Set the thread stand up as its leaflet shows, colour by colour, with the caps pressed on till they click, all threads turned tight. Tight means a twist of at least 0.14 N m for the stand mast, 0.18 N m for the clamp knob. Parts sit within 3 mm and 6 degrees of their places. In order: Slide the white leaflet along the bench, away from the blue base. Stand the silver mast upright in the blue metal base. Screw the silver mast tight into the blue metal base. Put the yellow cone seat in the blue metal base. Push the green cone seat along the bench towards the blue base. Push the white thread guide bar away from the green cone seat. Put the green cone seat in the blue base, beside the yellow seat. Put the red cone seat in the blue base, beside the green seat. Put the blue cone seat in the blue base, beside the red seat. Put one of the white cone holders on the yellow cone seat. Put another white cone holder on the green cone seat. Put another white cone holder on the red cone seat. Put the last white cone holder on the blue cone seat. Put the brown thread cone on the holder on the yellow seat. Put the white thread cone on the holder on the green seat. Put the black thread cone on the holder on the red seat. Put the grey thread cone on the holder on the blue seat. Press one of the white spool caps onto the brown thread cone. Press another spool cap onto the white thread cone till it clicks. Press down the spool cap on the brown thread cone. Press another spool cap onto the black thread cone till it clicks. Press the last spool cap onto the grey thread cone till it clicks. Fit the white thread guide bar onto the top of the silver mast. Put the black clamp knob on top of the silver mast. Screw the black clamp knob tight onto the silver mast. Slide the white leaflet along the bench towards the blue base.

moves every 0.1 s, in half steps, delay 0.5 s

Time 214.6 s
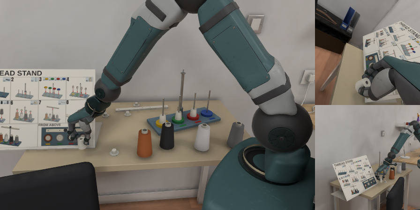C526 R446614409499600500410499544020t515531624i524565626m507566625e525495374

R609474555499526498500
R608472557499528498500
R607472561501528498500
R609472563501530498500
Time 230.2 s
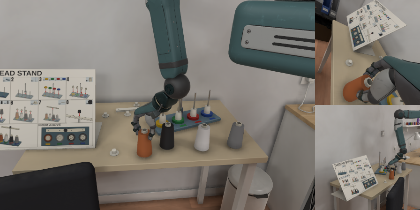C526 R494611413500600500424500565037t515521624i524573625m507574625e506471408

R526418574500518500500
R530424582500520500500
R531428586500522500500
R535432587500522500500
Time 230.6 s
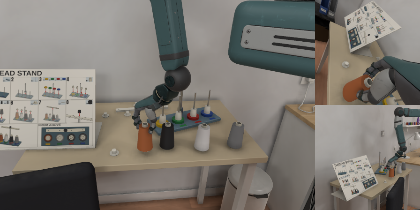C526 R495601417500600500427500568037t515521624i524573625m507574625e510459410

R537434588500520500500
R537438586500518500500
R534444581500516500500
R532462570500514500500
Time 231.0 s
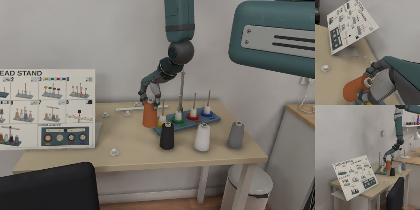C526 R500585432500600500436500577037t515521624i524573625m507574625e522442413

R528482554500510500500
R519506535500506500500
R509520519500504500500
R504520507
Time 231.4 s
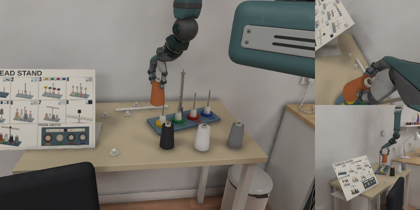C526 R507572449500600500448500585037t515521624i524573625m507574625e534431415

R503508503502500501500t502510498
hold
hold
hold
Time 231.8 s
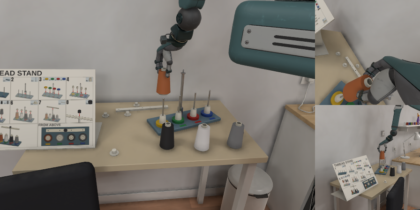C526 R511570458500600499454500589037t515521624i524573625m507574625e537432417

hold
R499508498
R499516498500498500500
R499520498
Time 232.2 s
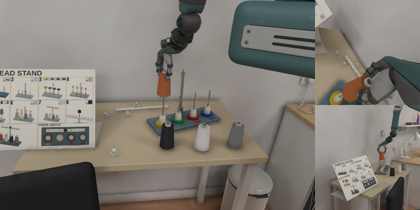C526 R512571459500600500454500589037t516521624i524573625m507574625e537433418

R498522499
R500532500
R500546500
R500560500
R500570500
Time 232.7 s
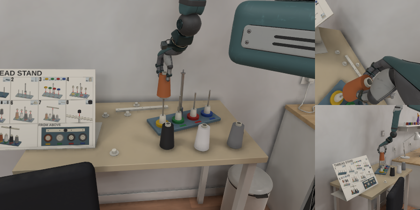C526 R511574459500600500454500589037t516521624i524573625m507574625e536435419

R500572500
R502572499
R501562498
R500552500
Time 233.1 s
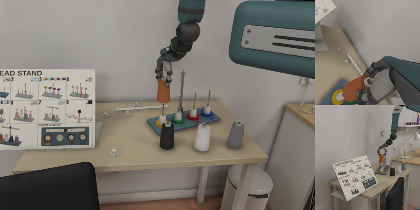C526 R511581459500600500454500589037t516521624i524573625m507574625e535444422

R500536500
R502524501
R500510500
hold
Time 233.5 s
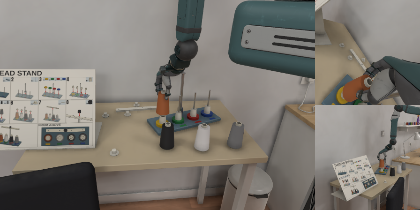C526 R511596459500600500454500589037t516521624i524573625m507574625e533457426

R500500500
hold
Rt500508499i500496500m500496499
Rt500503500i500499500m500499500
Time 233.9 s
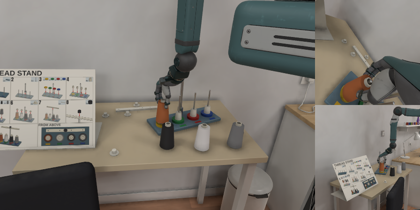C526 R511603459500600500454500589037t516521624i524573625m507574625e532463427

Rt500499500i500501500m500501500
Rt500497500i500503500m500503500
Rt500495500i500505500m500505500
Rt500494500i500506500m500506500
Ri500504500m500503500
Rt499498500
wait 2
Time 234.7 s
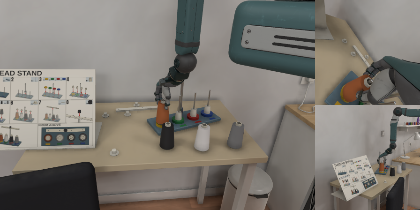C526 R511603459500600500454500589042t516519624i524575625m507576625e532463427

R502478499
R506456495t500497500i500504500m500503500
R520436483501500498500
R537432467t500497500
R558450444504500495500
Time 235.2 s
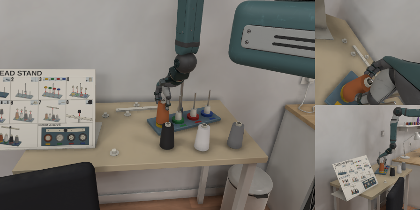C526 R511603459500600500454500589051t515514624i524580625m507580625e532463427

R575476428504498493500
R584496419505498491500
R586504419503498488500
R589506418503500488500
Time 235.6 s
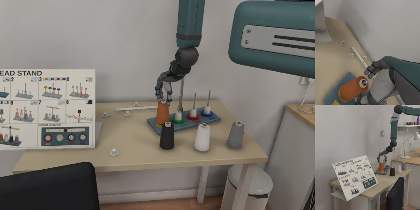C526 R514594457501600501454500589056t515512624i524583625m507582625e534452425

R586508421503502490500
R572520432502504492500
R557532448502506494500
R536538469
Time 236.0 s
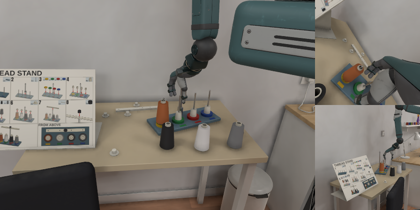C526 R529589442505600504453499588058t515511624i524583625m507583625e540450427

R517536486
R506522495
R502508499
hold
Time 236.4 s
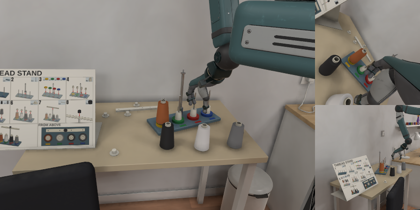C526 R545592427511599506454500589058t515511624i524583625m507583625e546459432

hold
R500500500
hold
hold
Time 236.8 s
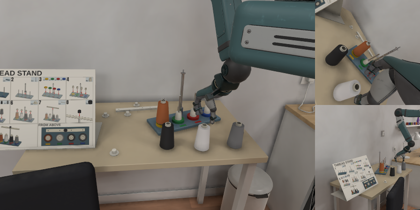C526 R548598424512599506455500590058t515511624i524583625m507583625e548465433

R500520500
R499542502
R499554502
R499550502t500506500i500495500m500495500
R500540500
R500528500i500495500m500495500
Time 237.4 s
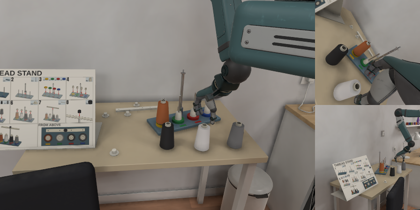C526 R549599424512599506455500590058t515511624i524583625m507583625e548467434

R500516500t500501500i500499500m500499500
Rt500505500i500497500m500497500
Rt500501500i500499500m500499500
Rt500505499i500496499m500497499
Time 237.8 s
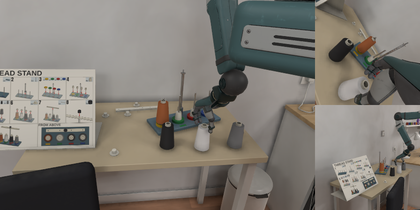C526 R548609424512599506455500590050t515514624i524580625m507579625e547477434

Rt500504500i500495500m500495500
Rt500504500i500495500
Rt500498500i500496500m500501500
Rt500501500i499500500m500499500
Rt500506499i500499500m500497499
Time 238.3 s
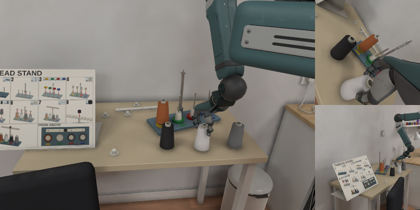C526 R548611424512599506455500590044t515518624i524577625m507576625e547479434

Rt501511499i500497500m500495499
hold
Ri499496499
Rt500510498i499495499m499494499
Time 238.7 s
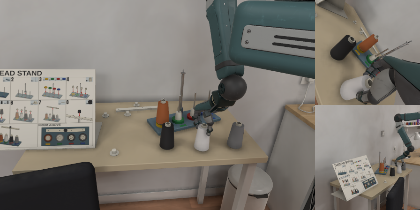C526 R548611424512599506455500590041t515518624i524572625m507574625e547479434

hold
hold
R499480502
R497460510
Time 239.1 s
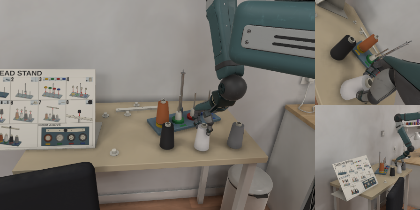C526 R548611424512599506455500590038t515520625i524573626m507574625e547479434

R488438526
R480426546500498500500
R471422564500496500500t501511498i499495499
R468426574
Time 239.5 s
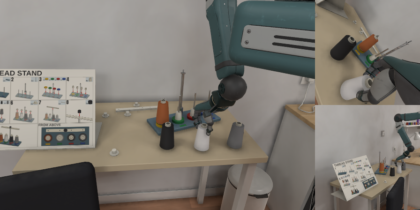C526 R548611424512599506455500590038t515520624i524573625m506573626e547478434

R465428577500496500500
R464426579t500511498
R464426579
R464428579500498500500
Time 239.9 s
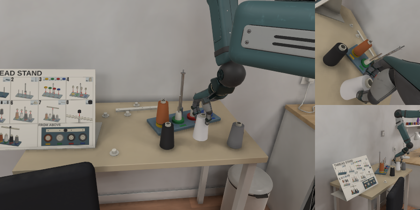C526 R546598431512599506455500589037t515520624i524573625m506573626e547459432

R465432575
R469440570500498500500
R474458559
R478478548502498501500
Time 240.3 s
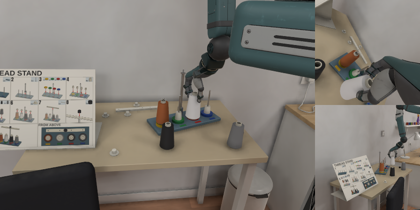C526 R538583447512599506453500588037t515520624i523573625m506573626e547440426

R485504531
R493520517
R498518508
hold
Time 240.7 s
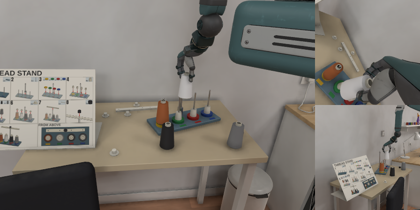C526 R532570462512599506451500587037t515521624i523573625m506573626e548430420

hold
R501500498
hold
hold
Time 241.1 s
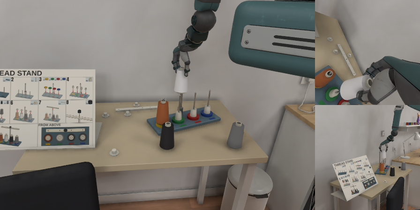C526 R529571468512599507451500587037t515521624i523573625m506573626e547433422

hold
R501506498
R501516498502498499500
R500520500
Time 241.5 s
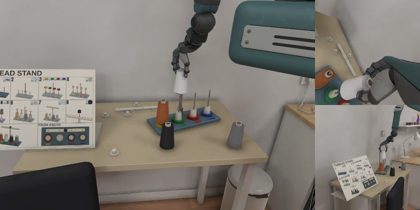C526 R529572468512599507451500587037t515521624i523573625m506573626e547433422

R500524500
R500532500500500500500
R500546500
R500560500
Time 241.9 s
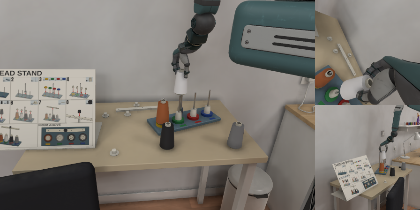C526 R529573468512599508450499587037t515521624i523573625m506573626e547435423

R500568500t499510498m501494498
R501574498
R498572499
R499564498
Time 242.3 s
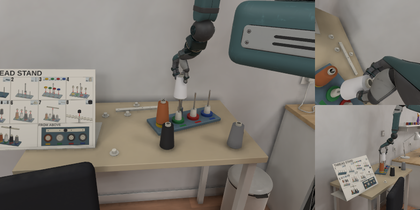C526 R529580468512599508450499587037t515521624i523573625m506573626e546441426

R500552500
R500536500
R501524498
hold
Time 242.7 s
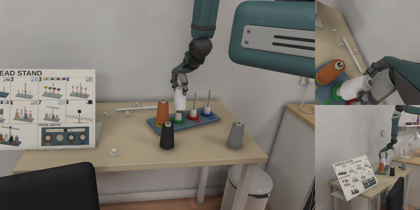C526 R529595468512599508450499587038t514520624i523572625m507573625e544455430

R500504500
R500500500
R500500500t501511498i500495499
Rt501508499i500497500m500496499
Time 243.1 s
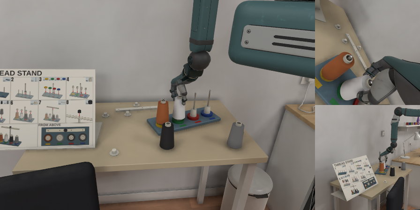C526 R529603468512599508450499587038t514520624i523572625m507573625e543463432

Rt500503500i500499500m500498500
Rt500499500i500501500m500501500
Rt500497500i499503500m500503500
Rt500495500i499505500m500505500
Rt501494500i500506500m500506500
Rt501497500m500504500
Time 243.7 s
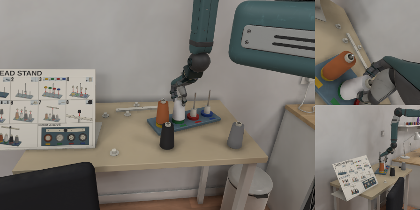C526 R529604468512599508450499587038t514520624i524572625m507573625e543464432

Rt501499500
hold
hold
R499482498
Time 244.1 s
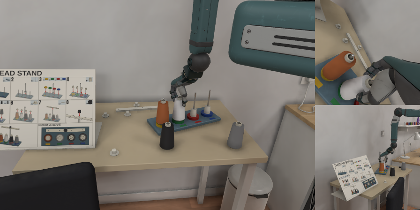C526 R529604468512599508450499587048t514515624i523577625m507578626e543464432

R498462493t501497500i500504500m500503500
R492444479499498502500
R487440461
R476454434496498505500
R469474414493498508500t500499500
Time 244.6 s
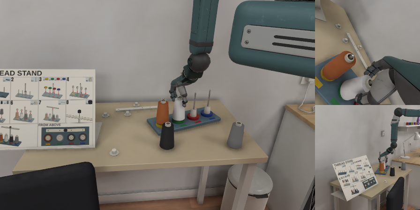C526 R529603467512599508450499587051t514514624i524579625m507580626e543463432

R465490400493498508500
R465496398493496510500
R467500399493496510500
R469504401491494508500
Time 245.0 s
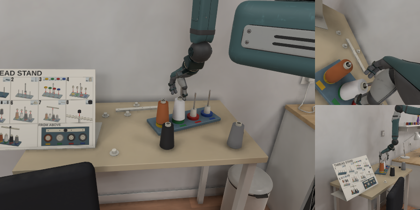C526 R526592460510599507449499586057t515511624i524583625m507583625e541451428

R474518417494492507500
R478530439497492503500
R488536463
R492532483498498501500
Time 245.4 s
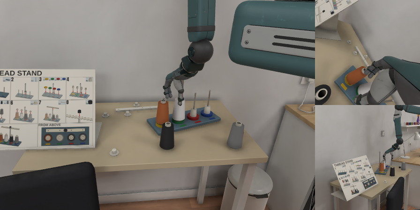C526 R520590439503600503447499585058t515511624i524583625m507583625e532450423

R495520494
hold
R501500498
hold
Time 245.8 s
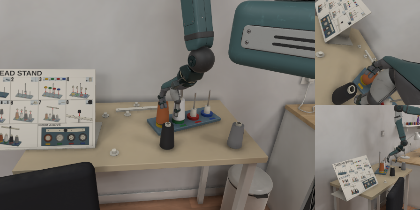C526 R516595426500600500443500582058t515510624i524583625m507583625e524457421

hold
hold
R499520502
R501540502
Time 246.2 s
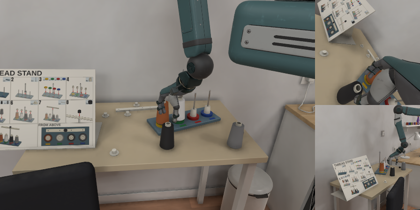C526 R515598425500600500443500582058t515510624i524583625m507583625e523459421

R502554501
R502552501t500505500i500495500m500495500
R500542500
R500528500t500505500i500495500m500495500
R500514500t499500500i500499500m500499500
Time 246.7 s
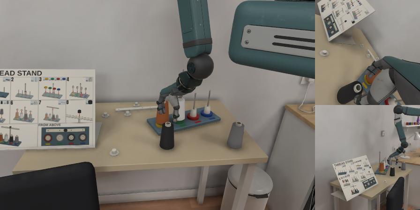C526 R515600425500600500443500582058t515510624i524583625m507583625e523463421

Rt500504500i500498500m500497500
Rt500502500i500498500m500498500
R500500500t500503500m500498500
Rt500504500i500496500m500495500
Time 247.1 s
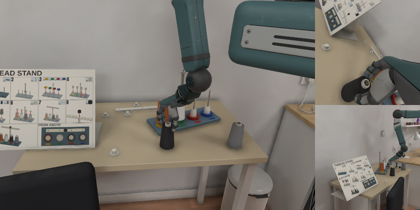C526 R515610426500600500443500582050t515514624i524579625m507579626e522472422

Rt500504500i500495500m500495500
Rt500505500i500495500m500494500
Rt500499500i500495500m500500499
Rt500502500i500499500m500498499
Rt500507499i500498500m499496499
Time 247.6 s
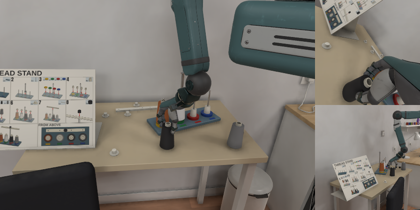C526 R515611425500600500443500582042t515518624i524576625m507575626e522473422

Rt501512498i500497499m499494499
Rt501512498i499496499
Rt501513498i499495499m500493498
hold
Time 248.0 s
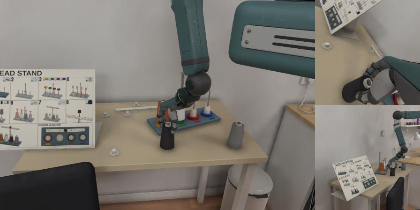C526 R515611425500600500443500582040t515518625i524571626m507573625e522473422

hold
R501482502t500512498
R505460510500502500500
R515438527500508500500
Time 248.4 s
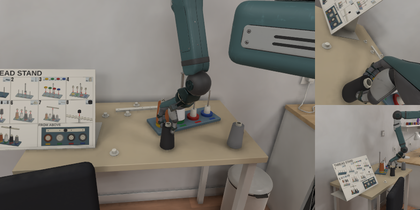C526 R515611425500600500443500582037t515520625i523572625m506572625e522473422

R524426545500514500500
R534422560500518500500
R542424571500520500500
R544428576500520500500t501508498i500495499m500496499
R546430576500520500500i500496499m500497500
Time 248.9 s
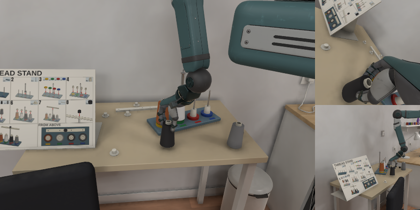C526 R516606427500600500444500583037t515520625i523572625m506572625e524465423

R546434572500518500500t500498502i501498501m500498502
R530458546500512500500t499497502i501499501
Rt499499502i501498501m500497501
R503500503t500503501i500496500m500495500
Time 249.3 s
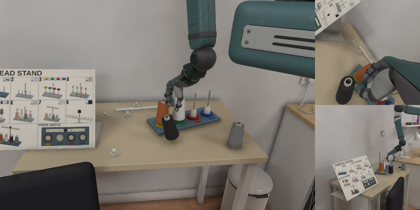C526 R523590439500600500455500589021t515531623i523567625m506566624e536448425

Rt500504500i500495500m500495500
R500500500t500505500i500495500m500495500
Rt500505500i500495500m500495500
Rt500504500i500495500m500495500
